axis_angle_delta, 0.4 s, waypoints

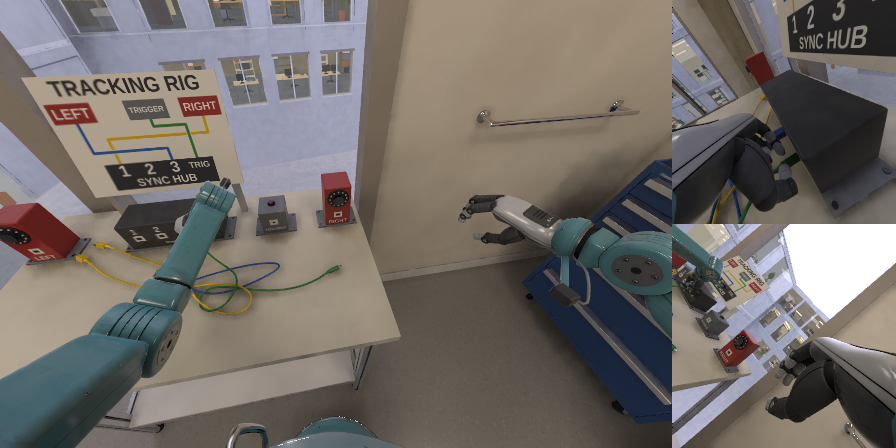R 468 -283 217, 52 24 -82, 65 51 56, 29, tips 15 25 124, 24 69 125, 6 69 125. L 584 383 52, 30 5 -95, 17 -99 0, 6, tips 15 -33 105, 18 -64 107, 6 -45 63. Base. Head 0 46. Camera 130 0 571, 70 0 -72, 0 -100 0

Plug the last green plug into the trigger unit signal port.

right position: 0.0 0.0 0.0; gripper: 2.9; thumb: 0.0 0.0 0.0; index: 0.0 0.0 0.0; middle: 0.0 0.0 0.0
left position: -1.7 -1.3 5.7; rotation: -0.12 -0.26 -0.96 5.4; gripper: 1.3; thumb: 0.1 0.6 0.1; index: -0.1 -0.3 0.0; middle: 0.0 0.1 1.0
base: 0.0 0.1 0.0
head: 0.4 -0.1
